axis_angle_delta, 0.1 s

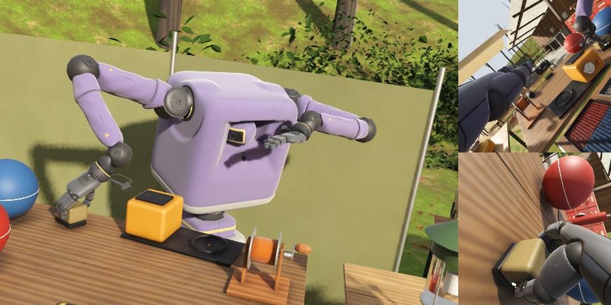R 246 -621 44, -41 -14 -90, 29 -96 1, 53, tips 16 8 106, 26 76 107, 7 77 107. L 417 -41 205, 17 -42 -89, -34 82 -46, 26, tips 51 -88 63, 26 -130 84, 7 -130 84. Camera 1522 -1033 617, -78 57 -27, 56 82 12

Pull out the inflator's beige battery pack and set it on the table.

right position: 0.0 0.0 0.1; rotation: -0.67 0.73 0.09 0.1; gripper: 3.8; thumb: 0.3 4.3 -1.3; index: 0.0 -3.2 -0.9; middle: 0.0 -1.9 -0.3
left position: 0.0 0.0 0.0; gripper: 2.6; thumb: 0.0 0.0 0.0; index: 0.0 0.0 0.0; middle: 0.0 0.0 0.0
